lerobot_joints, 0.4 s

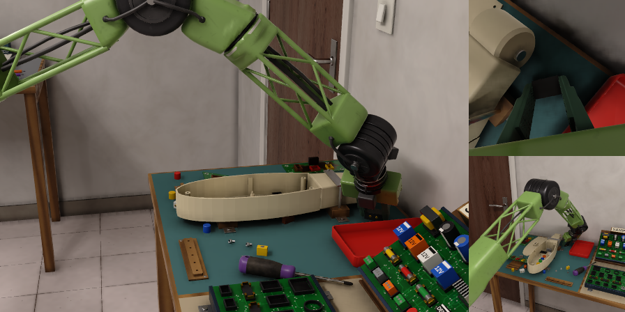R joints 12 60 72 47 44 81, 1112 -102 810, 33 45 -83, 81 -59 0, 36. Torso joints 593. Base. Camera 583 -1248 1414, 18 92 -36, 98 -19 0
{"j1.pos": 12.2, "j2.pos": 59.8, "j3.pos": 71.6, "j4.pos": 47.1, "j5.pos": 44.1, "j6.pos": 80.7, "grip.pos": 35, "t1.pos": 593.5, "forward.pos": 0.0, "left.pos": 0.0, "turn_left.pos": 0.0}

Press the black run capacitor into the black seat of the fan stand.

{"j1.pos": 12.2, "j2.pos": 55.8, "j3.pos": 70.9, "j4.pos": 43.8, "j5.pos": 47.4, "j6.pos": 85.4, "grip.pos": 0, "t1.pos": 593.5, "forward.pos": 0.0, "left.pos": 0.0, "turn_left.pos": 0.0}
